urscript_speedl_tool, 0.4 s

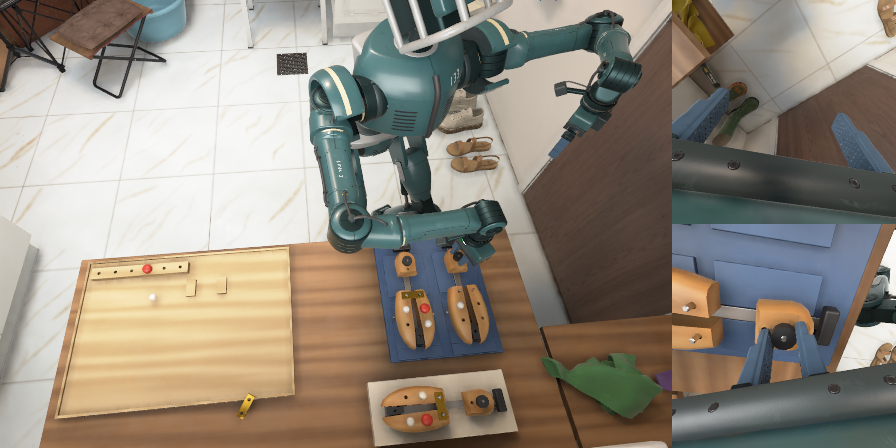R 336 925 394, 0 100 0, -44 0 90, 25. L 607 775 659, -1 100 1, 67 0 75, 110. Base. Camera 1756, 1 89 46, 100 -2 0

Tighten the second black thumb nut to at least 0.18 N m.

speedl(in_tool([0.000, 0.000, 0.000, 0.01, -0.01, 0.01]), a=5) # right
rq_move(162) # right
speedl(in_tool([0.000, 0.000, 0.000, 0.00, 0.00, 0.00]), a=5) # left
rq_move(0) # left
set_base([0.000, 0.000, 0.000])
